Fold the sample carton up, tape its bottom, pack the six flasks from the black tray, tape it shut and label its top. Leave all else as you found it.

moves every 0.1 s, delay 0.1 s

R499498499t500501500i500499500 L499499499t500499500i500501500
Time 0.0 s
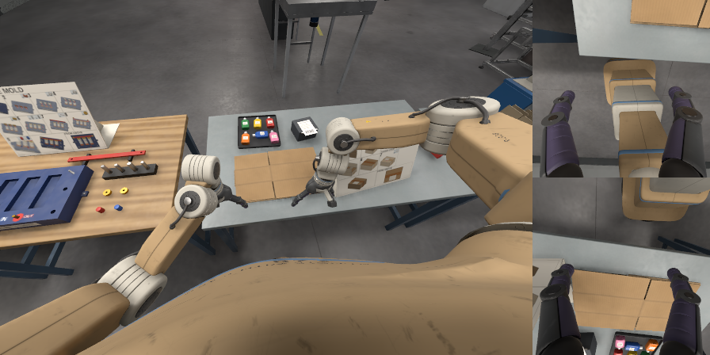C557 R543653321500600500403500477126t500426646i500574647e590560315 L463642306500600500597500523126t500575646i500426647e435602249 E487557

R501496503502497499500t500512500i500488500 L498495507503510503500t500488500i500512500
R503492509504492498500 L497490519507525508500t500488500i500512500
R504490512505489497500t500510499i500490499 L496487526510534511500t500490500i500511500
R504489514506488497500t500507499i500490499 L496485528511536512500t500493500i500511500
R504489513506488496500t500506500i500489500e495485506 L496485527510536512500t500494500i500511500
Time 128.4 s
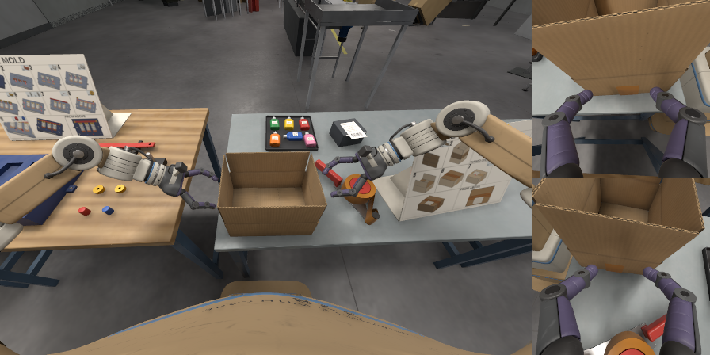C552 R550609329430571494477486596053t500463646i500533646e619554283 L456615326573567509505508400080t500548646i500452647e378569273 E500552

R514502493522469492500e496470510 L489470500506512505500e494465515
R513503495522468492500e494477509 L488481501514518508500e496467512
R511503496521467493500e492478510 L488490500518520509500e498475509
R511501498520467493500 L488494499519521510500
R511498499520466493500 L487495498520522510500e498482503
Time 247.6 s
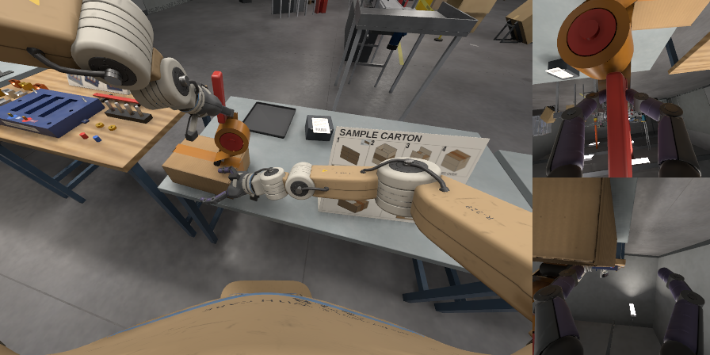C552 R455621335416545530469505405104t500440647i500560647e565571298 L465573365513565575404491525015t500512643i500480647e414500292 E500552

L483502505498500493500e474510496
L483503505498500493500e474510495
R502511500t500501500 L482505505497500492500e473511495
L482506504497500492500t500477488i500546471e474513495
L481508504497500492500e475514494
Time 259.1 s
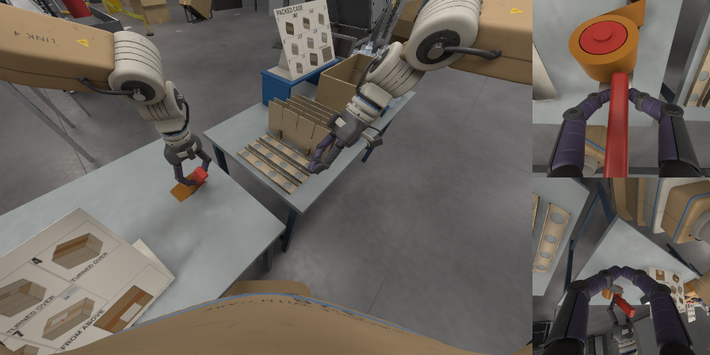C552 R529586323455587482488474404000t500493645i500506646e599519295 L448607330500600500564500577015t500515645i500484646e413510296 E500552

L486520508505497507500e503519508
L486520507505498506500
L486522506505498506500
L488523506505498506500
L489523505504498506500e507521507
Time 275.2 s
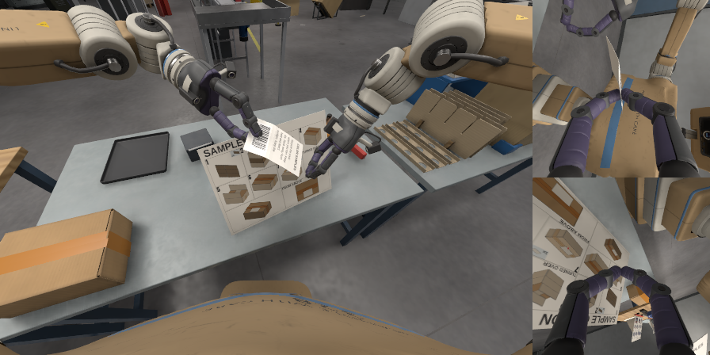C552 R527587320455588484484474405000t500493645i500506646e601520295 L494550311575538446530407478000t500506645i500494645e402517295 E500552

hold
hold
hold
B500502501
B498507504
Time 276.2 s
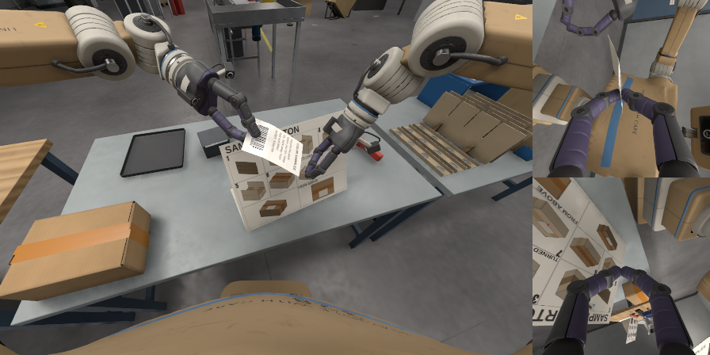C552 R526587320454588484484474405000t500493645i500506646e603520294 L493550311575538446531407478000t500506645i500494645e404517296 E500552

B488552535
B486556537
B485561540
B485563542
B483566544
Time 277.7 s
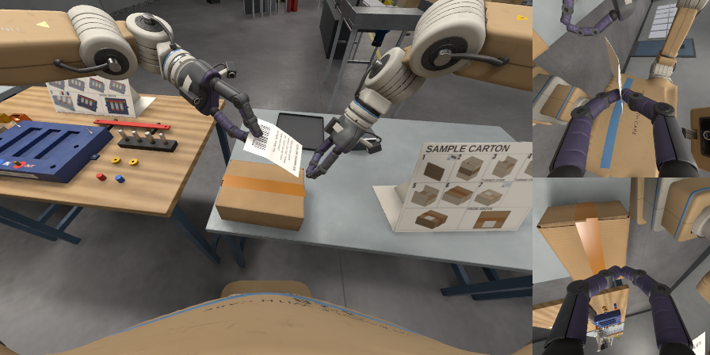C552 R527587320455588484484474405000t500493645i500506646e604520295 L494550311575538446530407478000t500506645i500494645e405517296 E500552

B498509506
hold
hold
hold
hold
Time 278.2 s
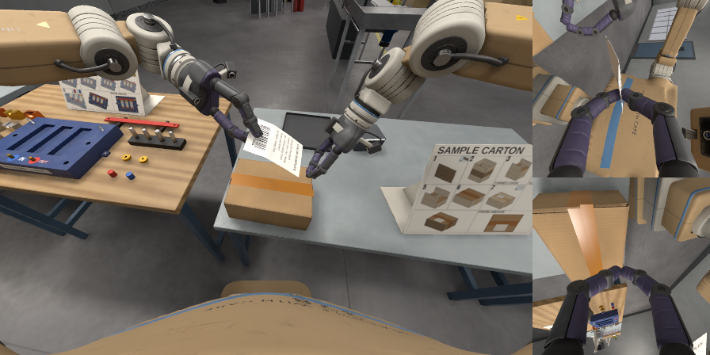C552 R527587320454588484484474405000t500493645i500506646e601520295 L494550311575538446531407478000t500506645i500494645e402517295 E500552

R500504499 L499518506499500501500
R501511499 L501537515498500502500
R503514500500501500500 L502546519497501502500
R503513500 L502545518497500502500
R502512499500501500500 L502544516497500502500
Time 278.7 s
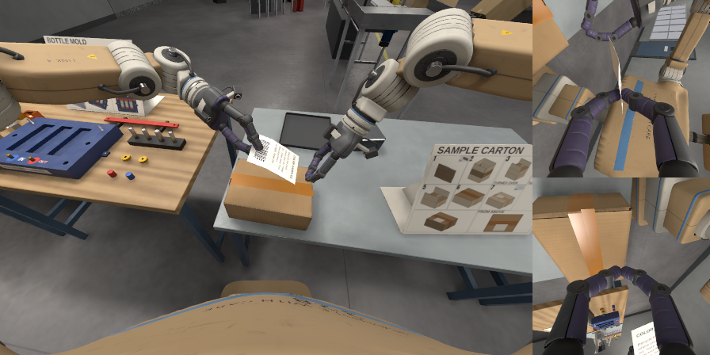C552 R528593321454588484484474405000t500493645i500506646e602524295 L494568319573537443533407482000t500506645i500494645e410527300 E500552

R501512498 L501544516498500502500
R502513499 L501545517498500502500
R500514500500501500500 L501545516498500503500
R488518502 L502542509500500506500
R476523503 L501540502502499510500
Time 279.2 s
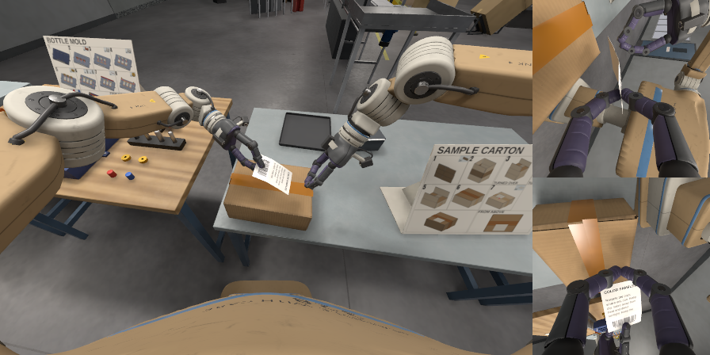C552 R528600321454588485482474405000t500493645i500506646e602527296 L495591327571538441537408485000t500506645i500494645e423543303 E500552

R473521503 L499535499503499511500
R476518503 L497531498503500510500
R482515502 L495524498502500508500
R486512501 L493518498502500507500
R487510501i500496499 L493515499502500506500
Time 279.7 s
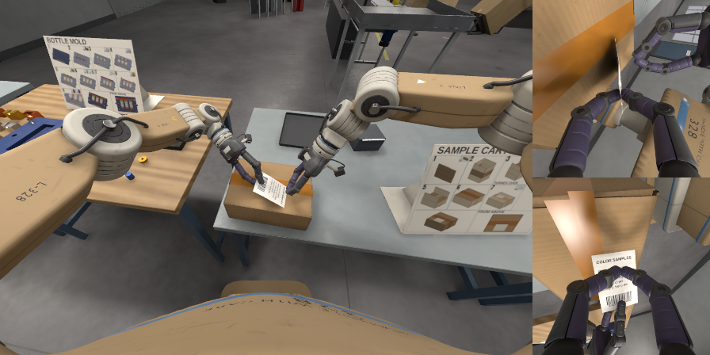C552 R516611323454588484483474405000t500493645i500506646e591534301 L493608328564551443551416483000t500506645i500494645e432551303 E500552

R489510501 L493514499501500506500
R492512500i500496498 L495508498
R494514499 L498502497
R496514500
R496513500
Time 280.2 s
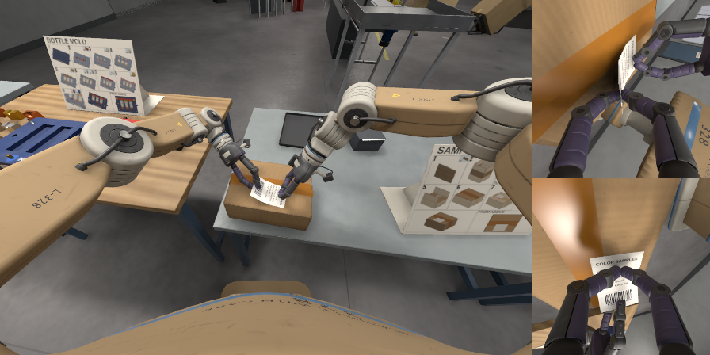C552 R511618324454588484483474405000t500493645i500506646e586539303 L491614328561555443556420482000t500506645i500494645e436554302 E500552

R498509498
Rt500503499i500490495 Lt500493497i500510496
Rt500505498i500484492 Lt500498499i500503499
R499506496t500506498i500483492 Lt500501500i500499500
Rt500506498 Lt500503500i500497500
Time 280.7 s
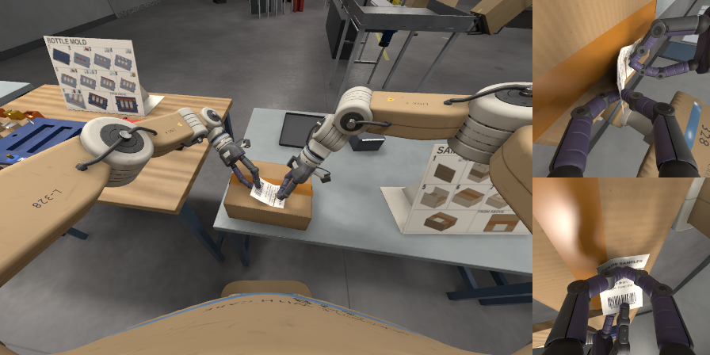C552 R510620325454587485482475405000t500497642i500508646e585540303 L491614329561556443557420482000t500507646i500494646e435554302 E500552

Rt500507498i500482492 Lt500505500i500495500
Lt500510500i500488500
Li500487501
Rt500507498i500481492 Li500489501
Li500493500
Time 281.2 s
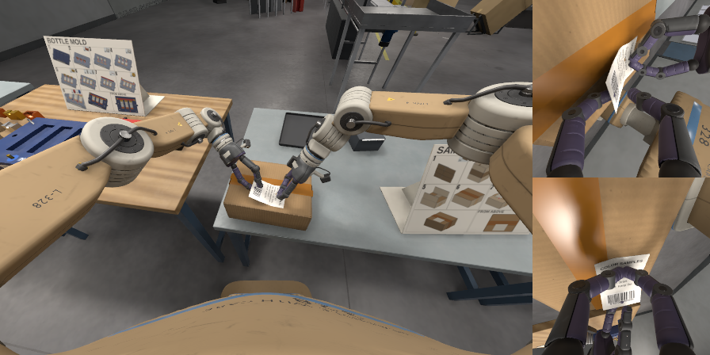C552 R510619325454587485482475405000t500497643i500508646e585540303 L491614329560556443557420482021t500518646i500480646e435554302 E500552

Li500496500
Rt500508498i500480492
L497497498i500500501
L496497498i500501500
Ri500480491 L496497498i500503500
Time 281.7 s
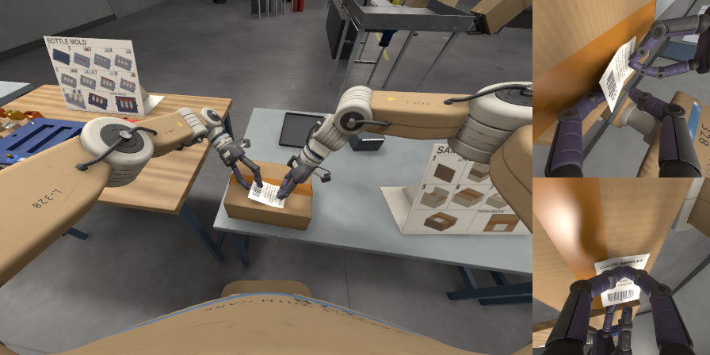C552 R510619325454587485482475405000t500498644i500508647e584540303 L491614329561556443557420482025t500518646i500477647e435554302 E500552

L495497498
L495497498i500503499
L495497498i500503499
L495497498i500503499
L494496498
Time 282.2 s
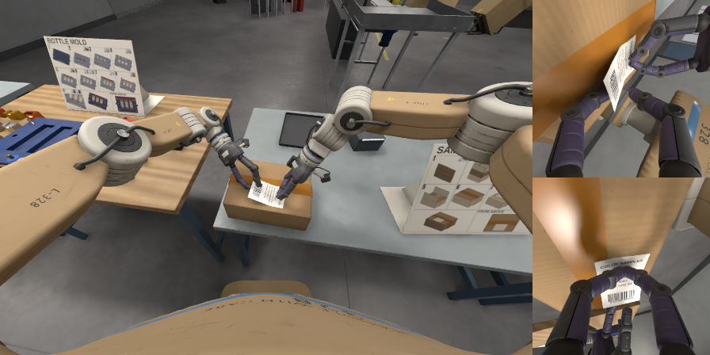C552 R510619325453587485483475405000t500498644i500508647e584540303 L490614329561555443556419482021t500518646i500480647e434554302 E500552

L494496498i500502499
L494497499
L494497499
L494496499i500502498
hold
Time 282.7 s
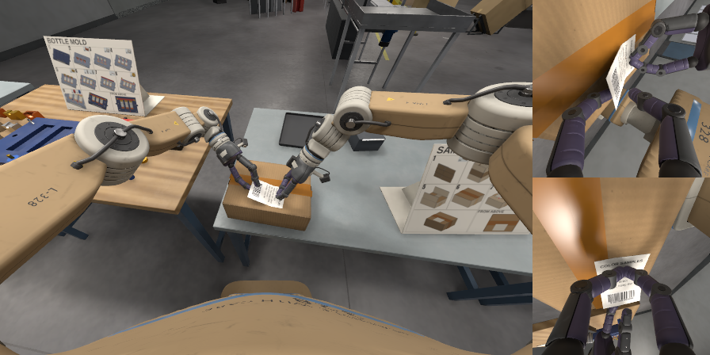C552 R510619325453587485483475405000t500498644i500508647e584540303 L489613329561555443556419482020t500518646i500482647e433554303 E500552

hold
hold
hold
L496497499
L495497499
L495497499
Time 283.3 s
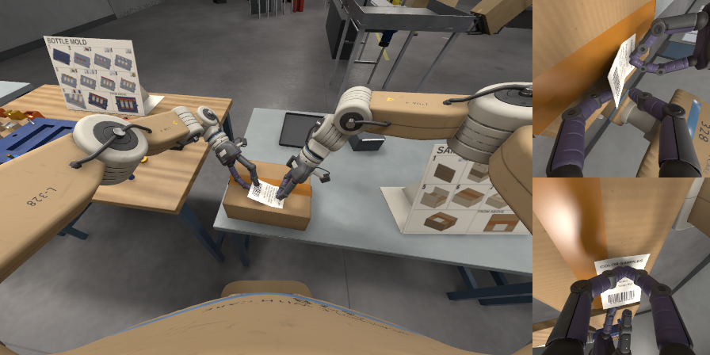C552 R510619325453587485483475405000t500498644i500508647e584540303 L488613329561555443556419482019t500518646i500482647e433553303 E500552

L494497499
Li500500498
L494497498
Li500500499
Li500499501
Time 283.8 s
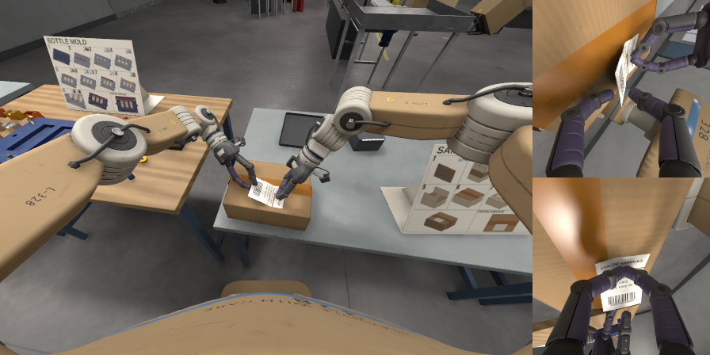C552 R510619325453587485483474405000t500498644i500508647e585540303 L487613329561555443556419482019t500518646i500483645e432553303 E500552

Li500499502
hold
L500499498
hold
Rt500514492i500469482 L496498498
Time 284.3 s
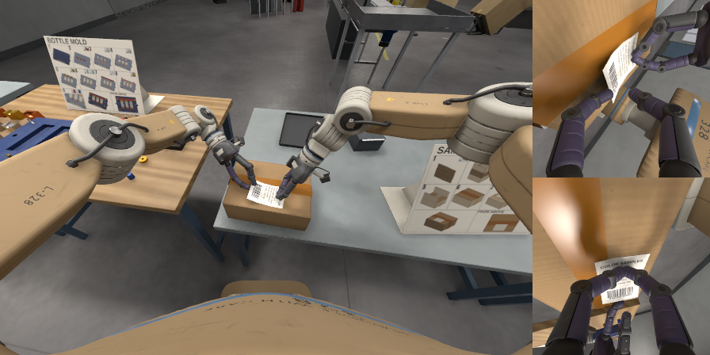C552 R510619325453587485483474405000t500498644i500508647e585540303 L486613330561556443557420482020t500518646i500481647e433553303 E500552

Rt500523485i500458469 L489497499
Rt500525483i500455466 L483496500
Ri500455466 L482496500
R501501497 L481493500t500513501i500488500
R498490498 L478488501t500524501i500477500
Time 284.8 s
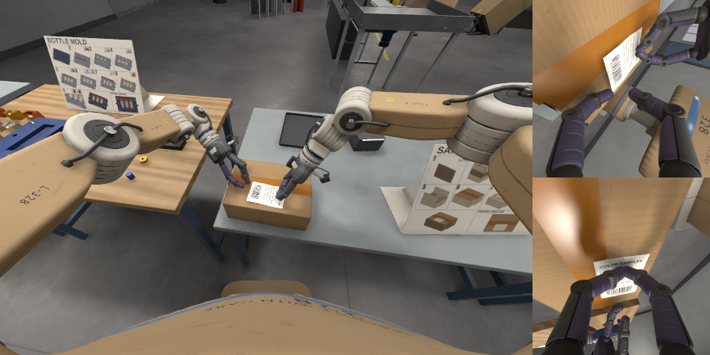C552 R510619325453587485483474405000t500499643i500508647e585540303 L481612331561556443556420482020t500518646i500482647e429553303 E500552

R489486499t500525483 L475480502
R477490502 L472472501
R476502502 L470468501
R487511501 L469467502500500500500
R496512500 L477473501
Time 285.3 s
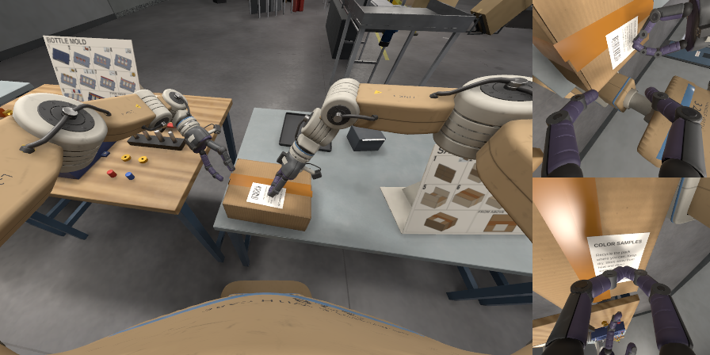C552 R503617326454588484482474405000t500499644i500507647e577539304 L467601333561556443557420482065t500542647i500459647e419544303 E500552

R501506499 L491487498
R500499499
R495490499
R486486501
R477492503
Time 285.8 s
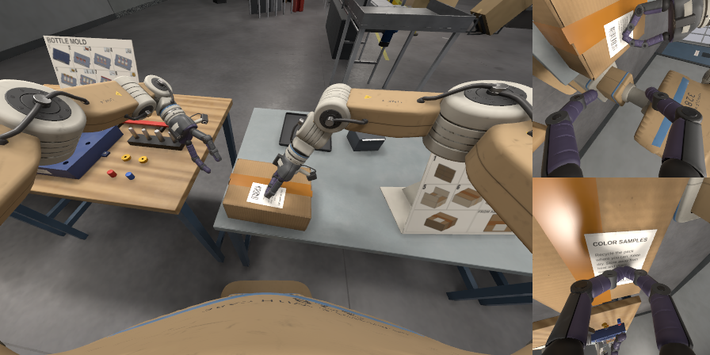C552 R500618326454588484482474405000t500499644i500507647e575540304 L460595334561556443557420482066t500542647i500459647e416541302 E500552

R477502502
R488511500
R498512500
R502507499
R503496499
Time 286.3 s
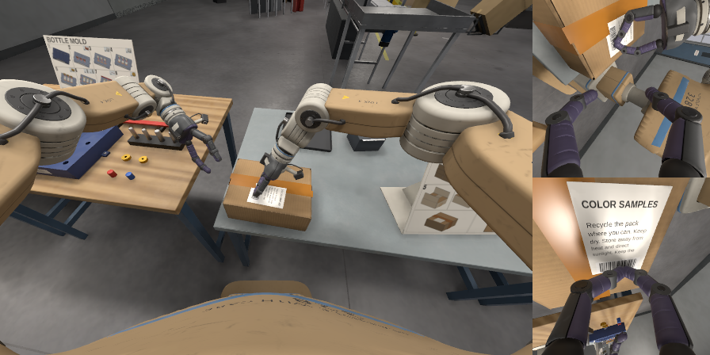C552 R492619327454587484483474405000t500499643i500508647e566541304 L461595334561556443557420482066t500542647i500459647e416541303 E500552

R503483499
R512471499t500520487i500461472e513479499
R529468498t500497498i500486490
R543471498t500474503i500520500
R550474498t500462502i500534500
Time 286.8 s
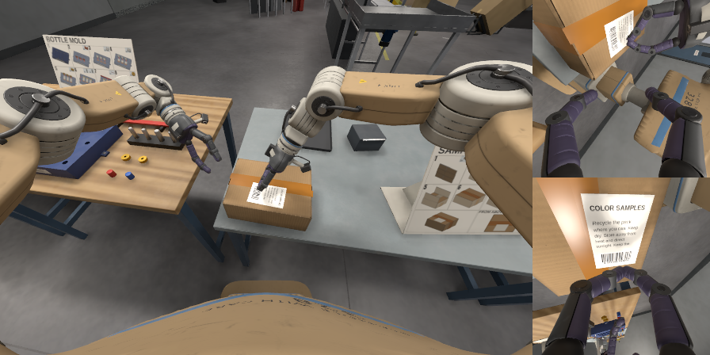C552 R498610328454588485482475405000t500496644i500507647e573534304 L461595334561555443556419482066t500542647i500459647e416540302 E500552

R552476498i500534502
R552476498
R552476498t500495500
R551477498
R540482498
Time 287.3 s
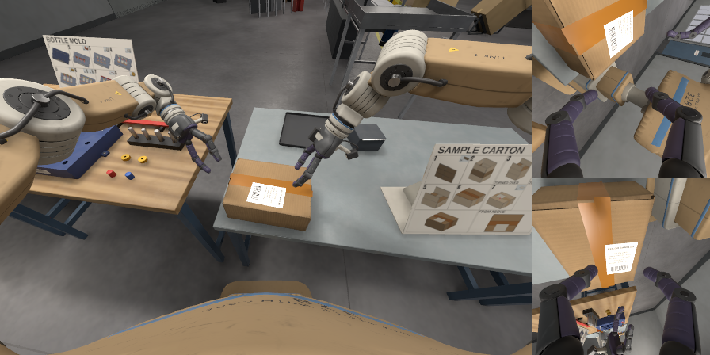C552 R527596328454588486482475405065t500459646i500540647e599524297 L460594334561556443557420482066t500542647i500459647e415540302 E500552

R520490498
hold
hold
hold
hold
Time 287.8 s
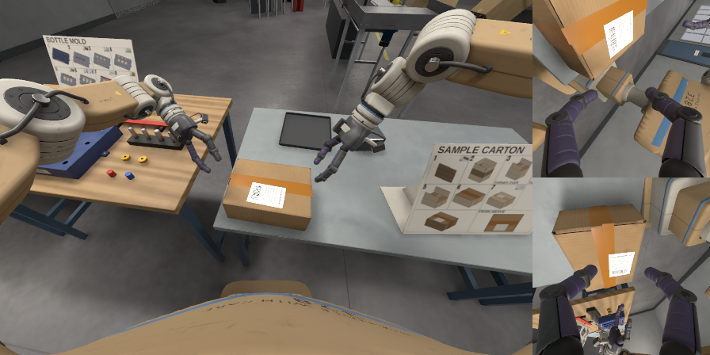C552 R535592328454588485482474405066t500458646i500541647e602523295 L461595334561556443557420482066t500542647i500459647e416540302 E500552

hold
L499498496
hold
L500498496
hold
hold
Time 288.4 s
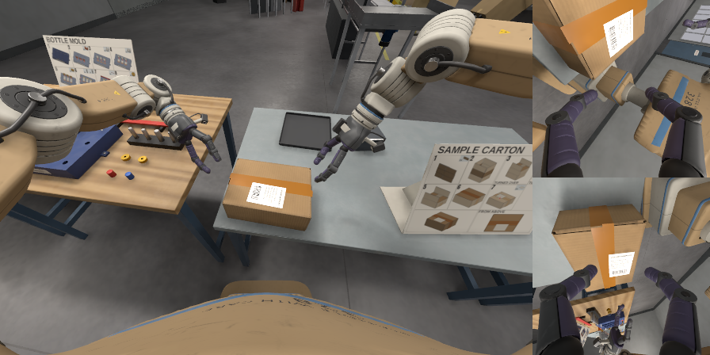C552 R535592328454588485482474405066t500458646i500541647e602523295 L460594333561556443557420482066t500542647i500459647e415540302 E500552

hold
hold
hold
hold
hold
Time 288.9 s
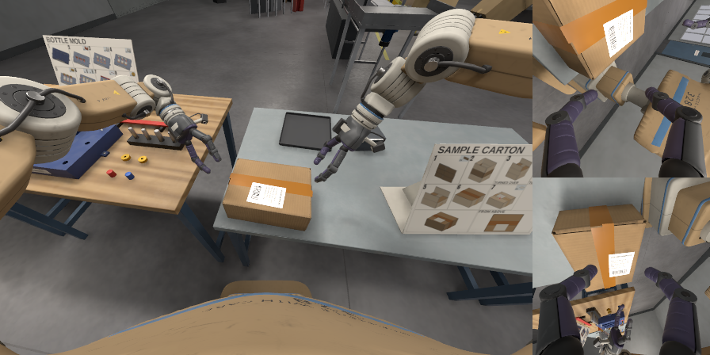C552 R535592328454588485482474405066t500458646i500541647e602523295 L460594333561556443557420482066t500542647i500459647e415540302 E500552

hold
hold
hold
hold
hold
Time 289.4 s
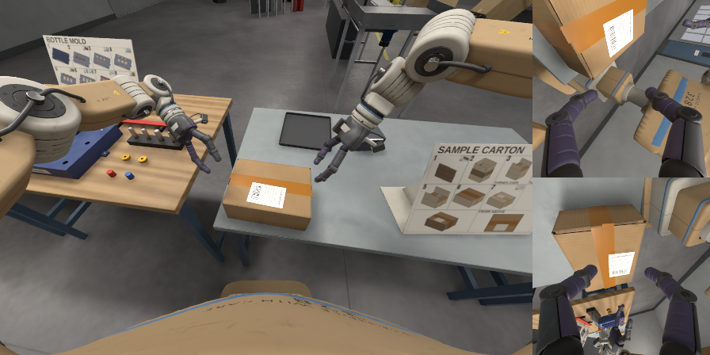C552 R535592328454588485482474405066t500458646i500541647e602523295 L460594333561556443557420482066t500542647i500459647e415540302 E500552

done
